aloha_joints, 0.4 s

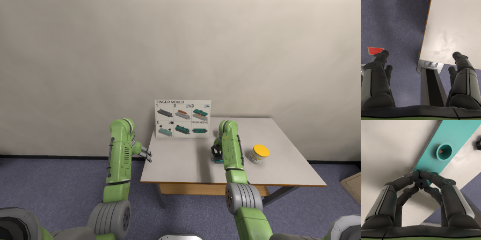R joints 5 1 60 44 131 133 -87, 553 -237 60, 0 0 -100, -84 -54 0, 2, tips 19 -11 147, 18 7 147, -18 14 146, -18 -12 146. L joints 8 -23 86 54 111 158 -158, 468 251 138, 0 0 -100, 16 -99 0, 126, tips 18 74 147, 18 -74 147, -18 -74 147, -18 74 147. Torso joints 750. Base. Camera 119 2 753, 74 1 -67, 2 -100 0
[0.137, -0.409, 1.508, 0.934, 1.939, 2.758, -2.750, 1.00, 0.018, 0.074, 0.147, 0.018, -0.074, 0.147, -0.018, -0.074, 0.147, -0.018, 0.074, 0.147, 0.085, 0.016, 1.046, 0.775, 2.289, 2.318, -1.511, 0.02, 0.019, -0.011, 0.147, 0.018, 0.007, 0.147, -0.018, 0.014, 0.146, -0.018, -0.012, 0.146, 0.750, 0.000, 0.000, 0.000]

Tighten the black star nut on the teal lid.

[0.138, -0.409, 1.508, 0.934, 1.939, 2.758, -2.751, 1.00, 0.018, 0.074, 0.147, 0.018, -0.074, 0.147, -0.018, -0.074, 0.147, -0.018, 0.074, 0.147, 0.082, 0.064, 0.898, 0.926, 2.223, 2.413, -0.644, 0.00, 0.019, 0.017, 0.132, 0.018, -0.026, 0.124, -0.018, -0.023, 0.125, -0.018, 0.022, 0.125, 0.750, 0.000, 0.000, 0.000]
